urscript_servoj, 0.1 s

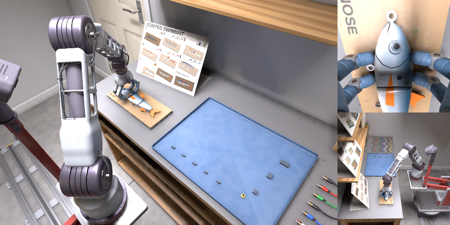R joints -42 33 102 2 44 42, 726 379 29, 0 2 -100, 100 -1 0, 48, tips 18 -33 135, 18 32 132, -18 36 134, -18 -36 134. Torso joints 303. Base. Camera 290 -466 806, 44 54 -72, 70 -71 -9
servoj([-0.7337, 0.5752, 1.7830, 0.0265, 0.7718, 0.7275])
rq_move(158)
set_thumb([0.018, -0.033, 0.135])
set_index([0.018, 0.032, 0.132])
set_middle([-0.018, 0.036, 0.134])
set_ring([-0.018, -0.036, 0.134])
set_torso([0.303])
set_base([0.000, 0.000, 0.0000])

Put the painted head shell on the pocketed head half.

servoj([-0.7334, 0.5690, 1.7804, 0.0273, 0.7807, 0.7269])
rq_move(154)
set_thumb([0.018, -0.033, 0.137])
set_middle([-0.018, 0.037, 0.138])
set_ring([-0.018, -0.037, 0.138])
set_base([0.000, 0.000, -0.0001])
